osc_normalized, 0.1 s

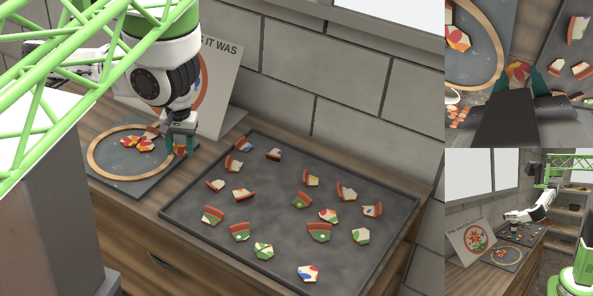R 617 113 945, 0 0 -100, 20 -98 0, 47. Base. Camera -504 -438 1970, 72 27 -63, 36 -93 1

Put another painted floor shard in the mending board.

[0.004, 0.165, -0.009, -0.002, 0.000, -0.060, 0.21, 0.000, 0.000, 0.000]
